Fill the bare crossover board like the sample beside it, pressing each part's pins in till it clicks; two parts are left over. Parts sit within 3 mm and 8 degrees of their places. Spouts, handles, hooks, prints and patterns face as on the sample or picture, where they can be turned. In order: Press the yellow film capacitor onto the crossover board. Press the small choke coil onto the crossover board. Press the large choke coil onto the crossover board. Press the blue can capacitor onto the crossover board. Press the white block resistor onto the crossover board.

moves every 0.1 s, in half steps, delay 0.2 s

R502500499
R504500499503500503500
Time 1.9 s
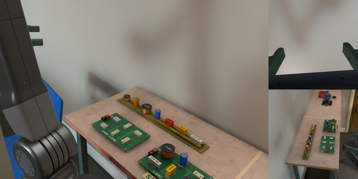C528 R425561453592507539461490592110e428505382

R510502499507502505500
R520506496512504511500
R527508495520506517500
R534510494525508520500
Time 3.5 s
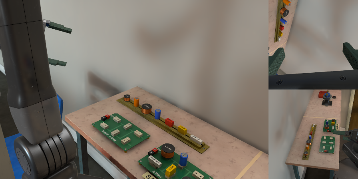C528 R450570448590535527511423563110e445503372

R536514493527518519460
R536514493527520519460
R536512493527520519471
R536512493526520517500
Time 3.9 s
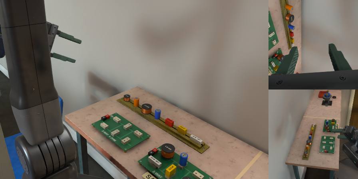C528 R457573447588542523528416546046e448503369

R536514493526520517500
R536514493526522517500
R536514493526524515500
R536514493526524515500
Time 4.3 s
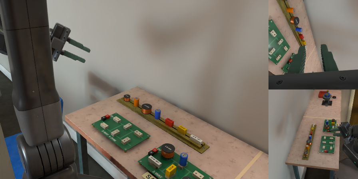C528 R465576445585550518546414523028e451503365

R536514493524524516500
R535514491524524516500
R533514493523524514500
R534514494523526514500
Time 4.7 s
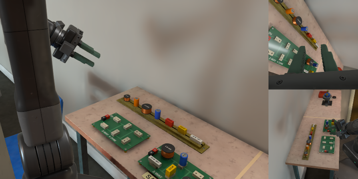C528 R474580444581558512559419494028e452503361

R536514493525526513500
R536514493523526512500
R535514491522528513500
R534514494522528513500
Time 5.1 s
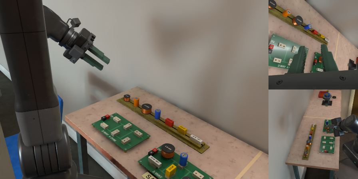C528 R482583442576564507563429468028e452503359

R534514494522528513500
R535514491520530511500
R535514491519530510500
R534514494519530510500
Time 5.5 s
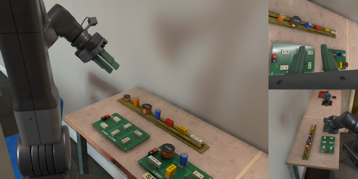C528 R490586440570571502559443443028e450503359

R534514494519532510500
R534514494521532509500
R533516493518532508500
R535516491518532508500
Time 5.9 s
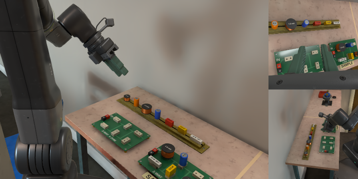C528 R497590439564576497547457423028e449503361

R535514491518532508500
R533514493517532507500
R533516493517534507500
R534516494514534507500
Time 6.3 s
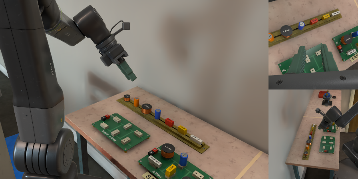C528 R505593437558581492528471409028e448503365

R533516493514534507500
R533516493515534505500
R535516491514536504500
R535516491512536505500
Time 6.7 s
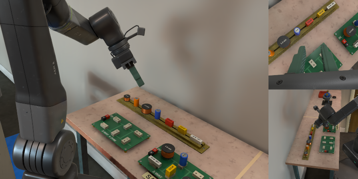C528 R513597436550585487504483402028e449503371

R533516493512534505500
R533516493511536504500
R533516493508536503500
R533516493508536503500
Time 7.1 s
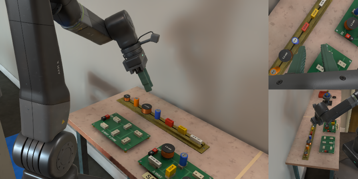C528 R520601434543589482477491403028e453503378

R532516491510536502500
R533518490510536502500
R536520490507538502500
R541526489507538502500
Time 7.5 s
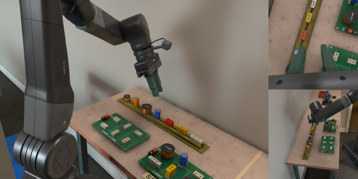C528 R528605433535591478451497413028e458504385

R549532487506536500500
R555540484504530502500
R557546483503520500500
R544540483502510499500
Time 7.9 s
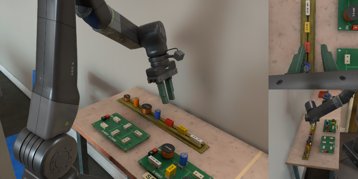C528 R539612430526593473430499429028e467507394

R522528489
R508514493
hold
hold
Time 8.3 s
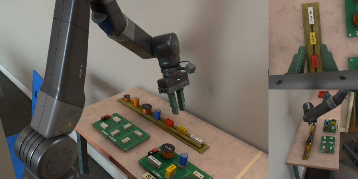C528 R545619428525593472427500432028e473510398

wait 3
R497498500
hold
hold
R499500498
R502510496
R505524490
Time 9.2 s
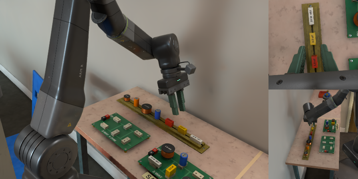C528 R545619428525593473427500432028e473509398

R509544487
R514560483
R515556484
R512544487500500500472
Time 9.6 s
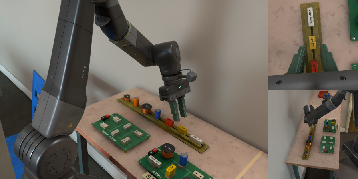C528 R547626425525593473427500432028e476511400

R506530489
R503516495
R500506497
hold
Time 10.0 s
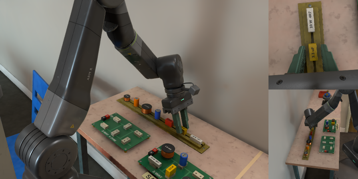C528 R550635423525593472427500432028e482514404

hold
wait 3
R497486500
R494474500
R475468498500492500500
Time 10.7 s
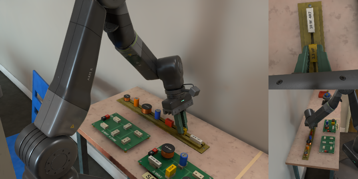C528 R550635423525593472427500432013e482514404

R458470497500482500500
R449476496500474500500
R451486498500468500500
R453492498500464500500
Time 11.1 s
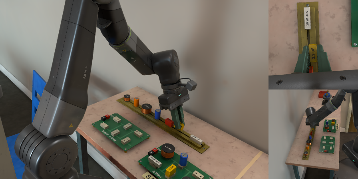C528 R544629423528593475433500426013e474510398

R453492498500464500500
R453492498500464500500
R455494500500464500500
R456496498500464500500
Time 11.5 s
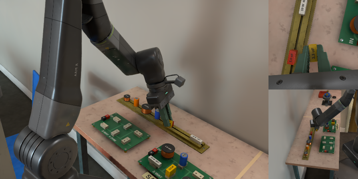C528 R533627422534593483456500410013e465506391

R455496500501464502500
R453496498501464502500
R453498498500464500500
R455498500500464500500
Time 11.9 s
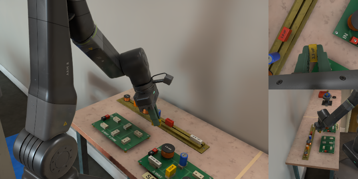C528 R524626422537593493482500402013e457504382

R455498500500466500500
R453498498500466500500
R453500498501464502500
R455500500501464502500
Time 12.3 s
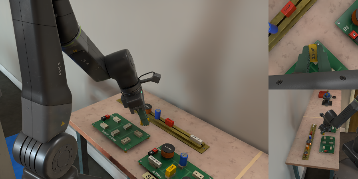C528 R514626422538592503509500400013e451503373

R455500500500464500500
R455500500500464500500
R455502500500464500500
R455502500498464501500
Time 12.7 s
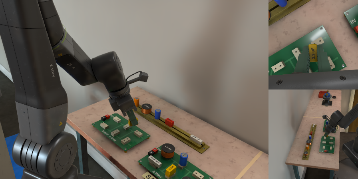C528 R503626421536592514536500407013e447503364

R455504500500464503500
R460506500501470502500
R470506499500476500500
R482506500500484500500
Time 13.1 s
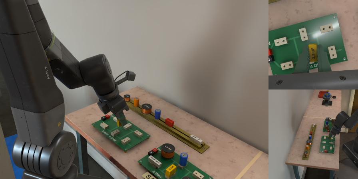C528 R495626421531593522558500418013e445503357

R490506501500492500500
hold
hold
hold
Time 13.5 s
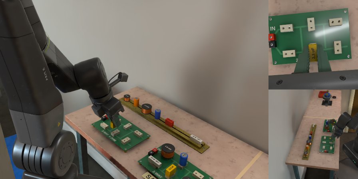C528 R490628421528592526568500427013e445504355

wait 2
R503502500
hold
R501500502
hold
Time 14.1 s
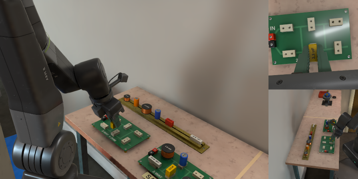C528 R490628421528593526568500426013e445503355

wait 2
R500508500e500508500
R500516500e500516500
R500518500e499518498
Re499510498
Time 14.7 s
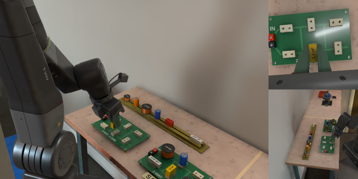C528 R490629421528593526568500426013e445505356

hold
hold
hold
R500504503
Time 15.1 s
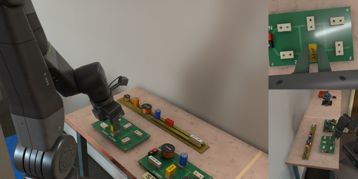C528 R490631421528592526568500426013e445506355

R500508503498498501500
R498512501
R498514501
R501518502
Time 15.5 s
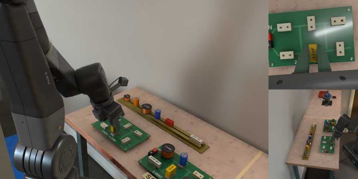C528 R490632421527593526568500427013e445506357

R503524503
R503526503
R503522503
hold
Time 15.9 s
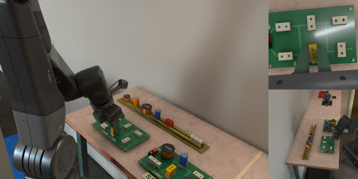C528 R490634421528593526568500427013e446506361

hold
R501516502
R501510502498500501515
R500506500
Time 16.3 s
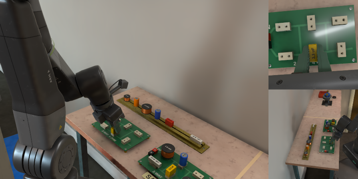C528 R490634421528593526568500427013e446506361

R500504500
hold
hold
hold
